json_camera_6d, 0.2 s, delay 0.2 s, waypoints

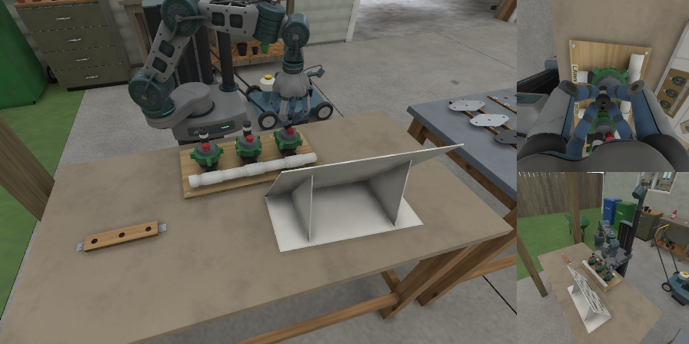R 99 -181 863, 1 70 72, -42 65 -63, 25, tips 0 -22 157, 22 0 158, 0 23 157, -22 0 157. Base. Camera 647, -1 -70 -72
{"arm": {"position": [0.099, -0.181, 0.863], "rotation": [0.910, 0.294, -0.293, -0.415, 0.655, -0.632], "gripper": 0.025, "thumb": [0.000, -0.022, 0.157], "index": [0.022, 0.000, 0.158], "middle": [0.000, 0.023, 0.157], "ring": [-0.022, 0.000, 0.157]}, "base": [0.000, 0.000, 0.000]}

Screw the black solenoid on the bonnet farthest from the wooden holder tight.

{"arm": {"position": [0.099, -0.205, 0.838], "rotation": [0.909, 0.296, -0.294, -0.417, 0.654, -0.631], "gripper": 0.090, "thumb": [0.000, -0.058, 0.157], "index": [0.059, 0.000, 0.157], "middle": [0.000, 0.059, 0.157], "ring": [-0.059, 0.000, 0.157]}, "base": [0.000, 0.000, 0.000]}
